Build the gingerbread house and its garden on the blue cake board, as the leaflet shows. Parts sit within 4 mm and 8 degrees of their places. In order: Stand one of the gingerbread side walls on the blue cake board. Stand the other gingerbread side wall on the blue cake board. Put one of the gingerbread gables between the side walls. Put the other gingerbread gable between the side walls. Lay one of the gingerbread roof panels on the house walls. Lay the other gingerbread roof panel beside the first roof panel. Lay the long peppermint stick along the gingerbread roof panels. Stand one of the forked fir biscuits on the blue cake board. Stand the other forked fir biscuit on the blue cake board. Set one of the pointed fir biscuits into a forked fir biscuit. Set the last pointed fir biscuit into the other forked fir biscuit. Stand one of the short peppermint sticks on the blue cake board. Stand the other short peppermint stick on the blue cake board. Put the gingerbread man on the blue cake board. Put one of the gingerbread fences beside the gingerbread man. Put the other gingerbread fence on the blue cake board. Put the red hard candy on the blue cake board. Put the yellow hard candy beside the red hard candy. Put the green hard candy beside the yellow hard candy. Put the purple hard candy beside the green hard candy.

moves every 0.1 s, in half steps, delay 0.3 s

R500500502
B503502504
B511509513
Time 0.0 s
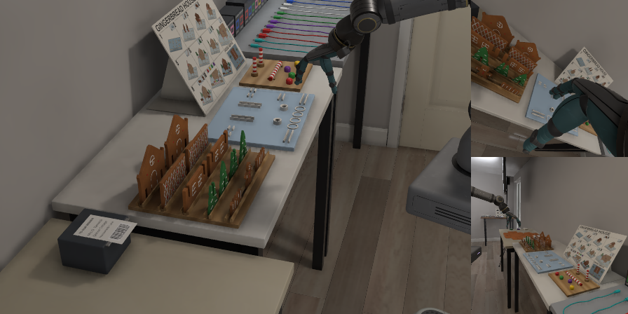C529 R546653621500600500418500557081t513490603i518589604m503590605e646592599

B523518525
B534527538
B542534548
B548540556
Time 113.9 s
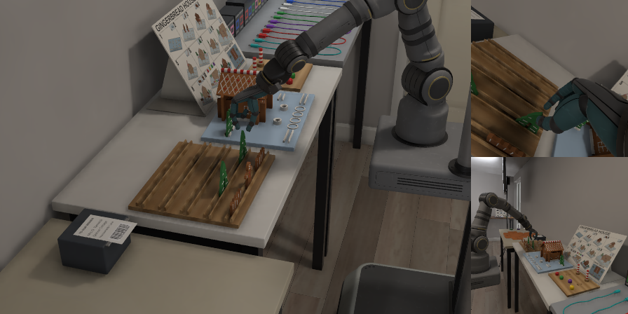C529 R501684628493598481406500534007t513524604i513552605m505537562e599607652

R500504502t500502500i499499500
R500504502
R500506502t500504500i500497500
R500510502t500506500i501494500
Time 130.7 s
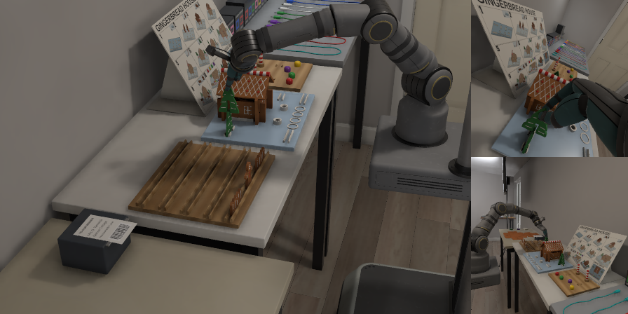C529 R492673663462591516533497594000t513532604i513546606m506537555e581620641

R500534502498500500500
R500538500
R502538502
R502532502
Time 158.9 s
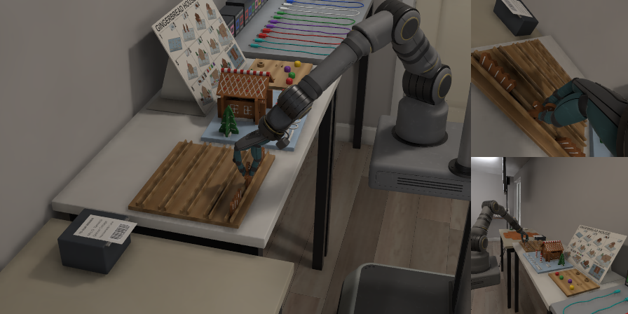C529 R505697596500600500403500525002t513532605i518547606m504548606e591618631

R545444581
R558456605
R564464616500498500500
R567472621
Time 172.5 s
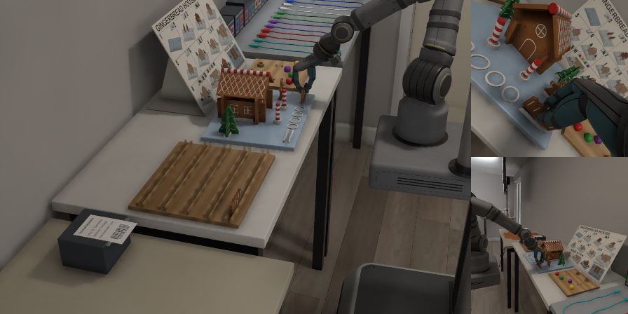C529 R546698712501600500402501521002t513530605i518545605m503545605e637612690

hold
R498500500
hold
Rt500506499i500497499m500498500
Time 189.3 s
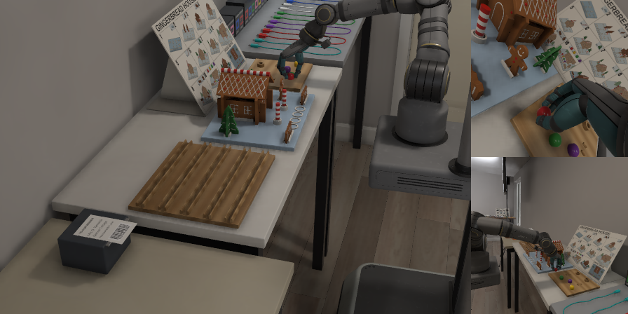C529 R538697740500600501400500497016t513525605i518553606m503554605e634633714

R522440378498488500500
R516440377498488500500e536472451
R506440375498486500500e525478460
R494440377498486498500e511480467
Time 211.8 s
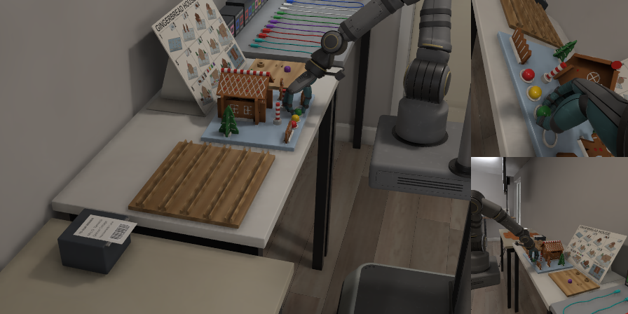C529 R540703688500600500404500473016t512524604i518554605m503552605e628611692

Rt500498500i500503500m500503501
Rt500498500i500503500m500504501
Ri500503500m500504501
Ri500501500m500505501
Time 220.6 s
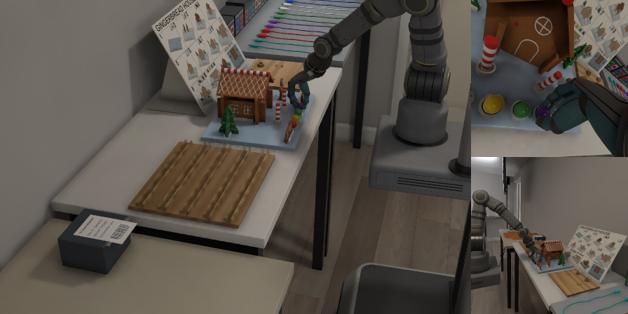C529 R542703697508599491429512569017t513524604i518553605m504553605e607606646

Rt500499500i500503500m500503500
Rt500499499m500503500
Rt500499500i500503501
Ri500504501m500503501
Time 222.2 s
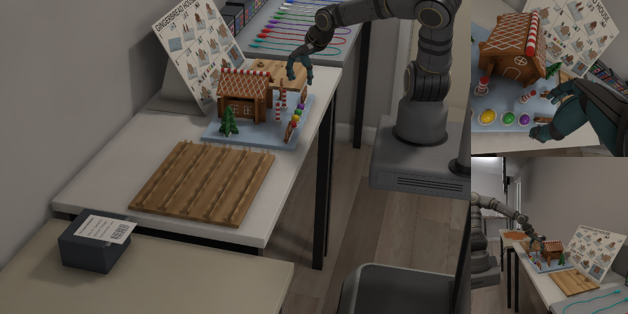C529 R542680695506600493434509575062t513503604i518577606m504577605e614609633

R494478489506514503500
hold
R498496500
hold
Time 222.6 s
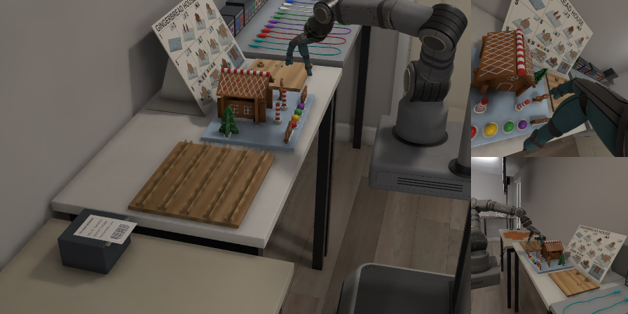C529 R540670691500600499447501585081t513490603i518588605m504589605e614618619

hold
hold
hold
hold
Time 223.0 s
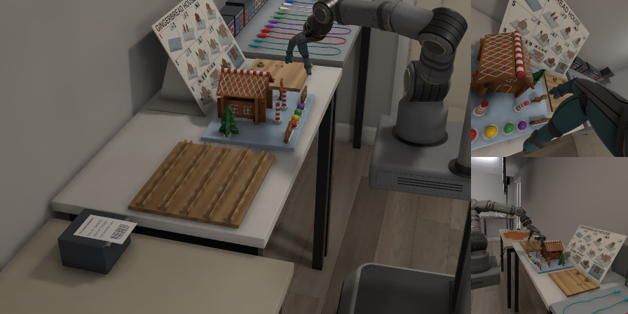C529 R540669690500600500449500586081t513490603i518588605m504590605e614619617

hold
hold
hold
hold
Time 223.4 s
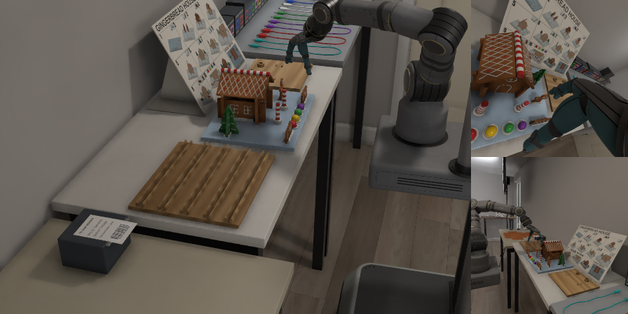C529 R540669690500600500449500586081t513490603i518588605m504590605e614619617

hold
hold
hold
hold
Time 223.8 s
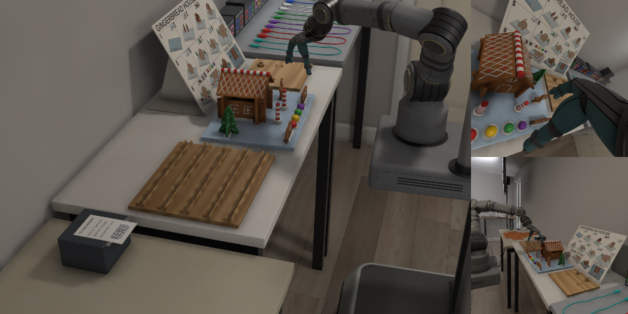C529 R540669690500600500449500586081t513490603i518588605m504590605e614619617

done
